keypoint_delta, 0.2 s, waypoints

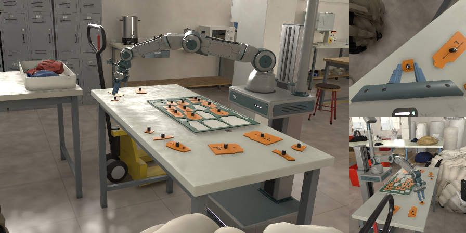R -316 459 1897, -33 94 5, 13 -1 99, 32. Base. Camera 1329, 1 30 95, 100 -4 0

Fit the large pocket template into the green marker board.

R501509500499499501500499501 B500500500
